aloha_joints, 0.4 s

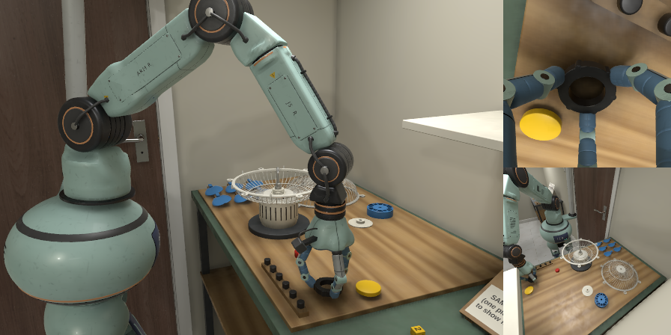R joints 38 46 98 7 32 -126, 397 -325 36, -1 1 -100, 13 99 0, 48, tips 0 -31 146, 27 16 146, -28 17 146. Torso joints 306. Base. Camera 19 -992 494, 31 91 -27, 94 -33 -3
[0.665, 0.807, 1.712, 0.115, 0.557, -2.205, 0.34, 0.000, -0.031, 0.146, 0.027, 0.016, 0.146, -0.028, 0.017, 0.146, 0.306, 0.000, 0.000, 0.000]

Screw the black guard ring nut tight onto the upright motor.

[0.570, 0.603, 1.839, 0.090, 0.626, -2.395, 0.23, 0.000, -0.008, 0.136, -0.001, -0.001, 0.131, 0.000, 0.000, 0.132, 0.307, 0.000, 0.000, 0.000]
